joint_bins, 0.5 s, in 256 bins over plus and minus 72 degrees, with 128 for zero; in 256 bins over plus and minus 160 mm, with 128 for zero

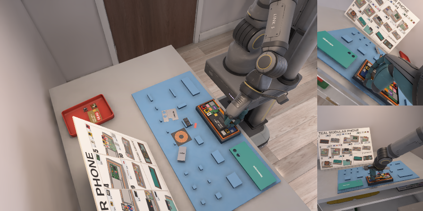R joints -1 -8 52 130 -38 32 87, 330 273 858, 0 15 -99, 100 -3 -1, 0, tips 15 31 90, 16 46 92, 6 38 52. Torso joints 410. Base. Camera 684 509 1490, -23 -54 -81, -89 45 -4

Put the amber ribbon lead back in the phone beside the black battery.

129 131 130 128 122 129 133 0 128 128 128 128 128 128 128 128 128 128 128 128 128
